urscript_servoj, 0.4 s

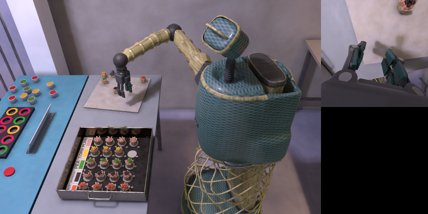R joints 118 83 66 126 95 91 -91, 545 -440 115, 1 1 -100, -74 -67 -2, 54. Torso joints 546. Base. Camera 530 1080 1261, -10 -75 -65, -98 18 -5
servoj([2.0659, 1.4528, 1.1582, 2.1917, 1.6621, 1.5882, -1.5815])
rq_move(131)
set_torso([0.546])
set_base([0.000, 0.000, 0.0000])

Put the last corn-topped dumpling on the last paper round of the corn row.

servoj([2.1004, 1.5660, 1.1471, 2.0666, 1.6198, 1.6531, -1.5642])
set_base([0.000, 0.000, -0.0003])
